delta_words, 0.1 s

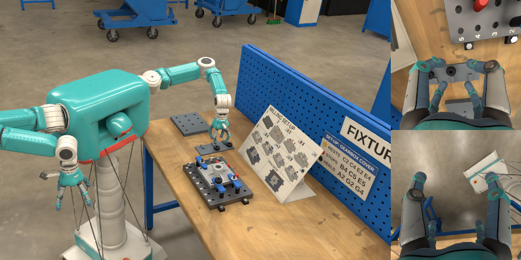R -388 912 968, -1 100 1, 49 0 87, 126, tips 0 -73 123, 72 0 123, 0 72 123, -72 0 123. L 178 969 1486, 0 100 -1, -48 0 -88, 54, tips 0 34 123, 34 0 123, 0 -34 123, -34 0 123. Base. Camera 1079, 3 53 85, 100 -6 0

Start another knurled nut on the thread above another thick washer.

R right 0 tipaway 0t500500500i500500500m500500500r500500500 L right 2 down 32 away 44 ccw 7 close 1t500500500i501500500m500500500r500500500 B500500500
